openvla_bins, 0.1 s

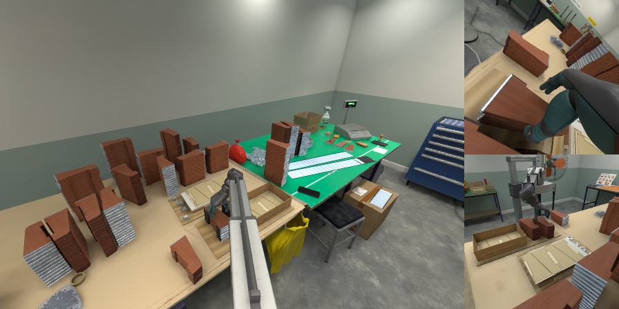R -72 325 1015, -1 89 46, -85 24 -46, 77, tips 15 2 122, 23 93 122, 6 94 123, -9 32 79, -18 32 71. Base. Camera 904, 0 -88 -48

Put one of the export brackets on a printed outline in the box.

128 131 130 128 128 128 212 128 128 128 128 128 128 128 128 128 128 128 128 128 128 128 128 128 128
